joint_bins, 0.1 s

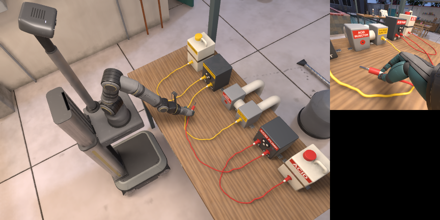R joints 56 12 22 134 163 15 -122, 452 -205 926, 52 27 -81, 45 -89 -1, 0, tips 12 30 104, 14 47 105, 6 38 53. Torso joints 537. Base. Camera 98 -773 2106, 16 48 -86, 88 -47 -10

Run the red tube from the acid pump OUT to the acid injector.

86 129 87 125 126 127 142 0 128 127 128 128 129 128 128 127 129 128 128 128 128
